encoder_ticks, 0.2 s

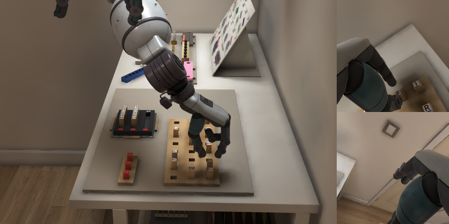R joints 99 50 -64 114 -114 94 -123, 669 -183 522, 0 0 -100, 100 0 0, 119, tips 21 -14 152, 30 130 154, 6 130 155. L joints 96 24 -116 75 49 -53 88, 854 97 77, 0 2 -100, -98 -20 -1, 9, tips 22 -37 153, 23 -79 155, 9 -54 93. Torso joints 551. Camera 984 -1036 768, -19 87 -45, 98 21 -1
3175,2617,1316,3342,749,3120,652,119,21,-14,152,30,130,154,6,130,155,3137,2317,726,2902,2604,1449,3050,9,22,-37,153,23,-79,155,9,-54,93,551

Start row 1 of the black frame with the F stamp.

3175,2617,1316,3341,749,3120,651,119,21,-14,152,30,130,154,6,130,155,3123,2312,727,2889,2596,1456,3053,10,22,-37,153,23,-78,155,9,-54,93,551
